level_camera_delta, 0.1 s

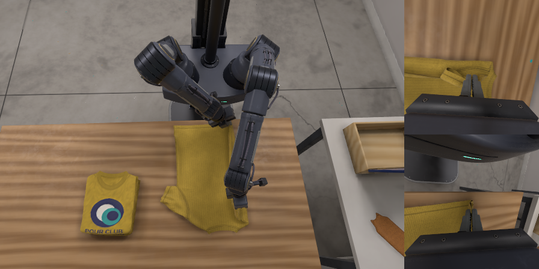R 185 1043 473, 47 88 10, 85 -48 20, 3. L 208 997 125, 22 96 -16, 7 -18 -98, 3. Base. Camera 1892, 6 93 37, 100 -6 0

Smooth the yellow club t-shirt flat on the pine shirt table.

R491504499502501495498 L474518499498499492498 B500500500
